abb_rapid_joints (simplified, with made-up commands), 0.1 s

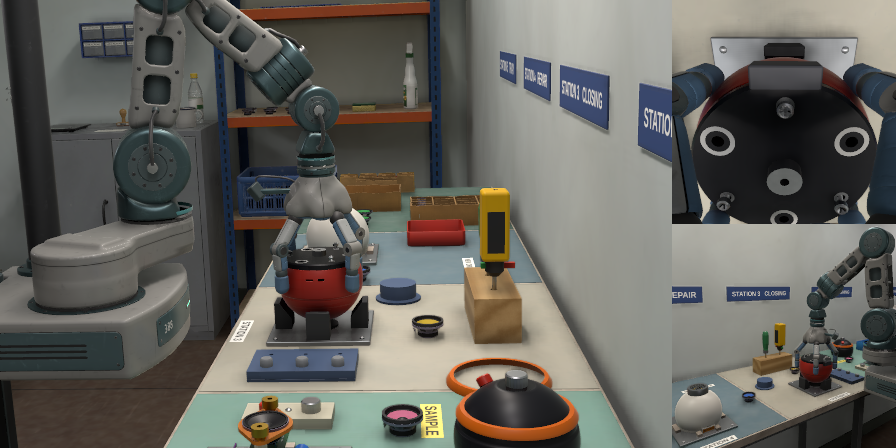R joints -68 53 0 140 0 40 -30, 361 220 94, 0 0 -100, 71 71 0, 131, tips 0 -75 158, 75 0 158, 0 74 158, -74 0 158. Torso joints 577. Base. Camera 505 -1195 467, -8 98 -20, 100 7 -4
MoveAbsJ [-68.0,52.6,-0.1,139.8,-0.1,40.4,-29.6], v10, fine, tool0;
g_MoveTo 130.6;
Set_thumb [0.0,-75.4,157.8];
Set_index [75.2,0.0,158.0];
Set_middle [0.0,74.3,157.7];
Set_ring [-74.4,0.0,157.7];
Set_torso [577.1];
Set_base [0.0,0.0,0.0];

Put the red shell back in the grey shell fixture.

MoveAbsJ [-68.0,52.6,-0.1,139.9,-0.1,40.3,-29.6], v10, fine, tool0;
g_MoveTo 116.0;
Set_thumb [0.0,-65.8,159.3];
Set_index [58.4,0.0,159.5];
Set_middle [0.0,56.5,159.2];
Set_ring [-56.6,0.0,159.1];
Set_base [0.1,0.0,0.0];
